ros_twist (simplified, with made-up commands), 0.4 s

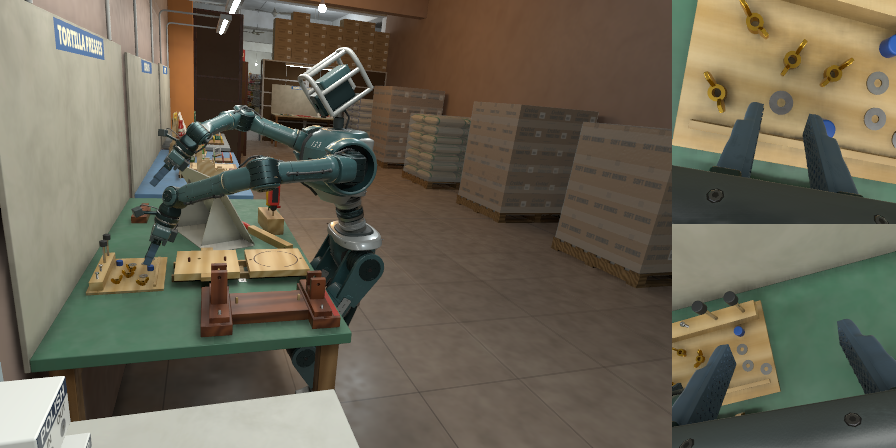R 642 -24 1066, 65 -2 -76, -4 -100 0, 82. L 653 184 865, 40 0 -92, 2 -100 1, 33. Base. Camera 505 1506 1387, -30 -91 -29, -95 29 8

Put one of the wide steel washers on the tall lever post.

right_twist: {linear: {x: 0.000, y: 0.000, z: 0.000}, angular: {x: 0.00, y: 0.00, z: 0.00}}
right_gripper: {position: 0.082}
left_twist: {linear: {x: 0.007, y: 0.000, z: -0.012}, angular: {x: 0.00, y: 0.00, z: 0.00}}
left_gripper: {position: 0.033}
cmd_vel: {linear: {x: 0.000, y: 0.000}, angular: {z: 0.000}}
